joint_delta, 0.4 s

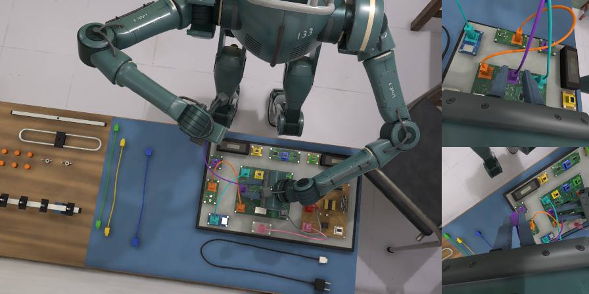R joints 119 45 -103 111 -58 86 81, 382 -146 243, -12 15 -98, 32 94 10, 13. L joints 71 31 -84 85 110 -49 129, 501 -17 73, -1 -75 -67, -100 1 0, 26. Torso joints 316. Base. Camera 666 -87 1420, -21 -2 -98, -14 99 1

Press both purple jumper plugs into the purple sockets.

R486502478577378423533487 L563564528552528427535500 B500500500
